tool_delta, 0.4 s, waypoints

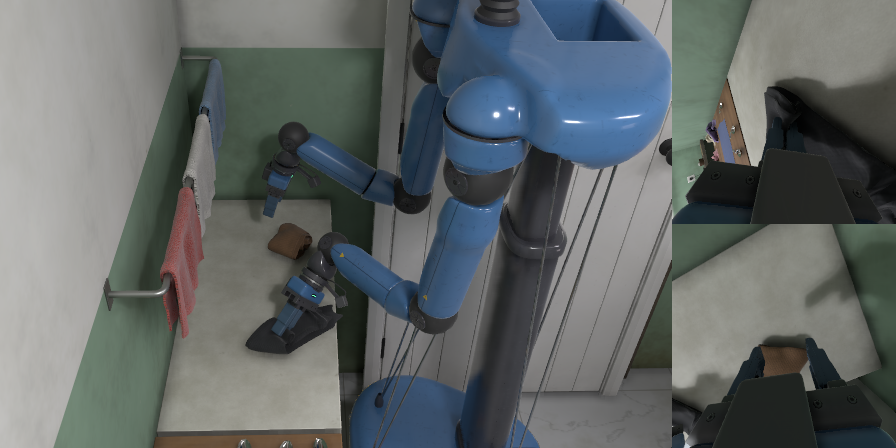R -145 1122 1516, -26 96 6, 22 0 97, 60. L -104 1204 1143, -53 65 -55, 45 76 47, 8. Base. Camera 2014, 1 62 79, 100 -2 0

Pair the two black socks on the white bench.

R500500500 L500496498497500500515 B500500500
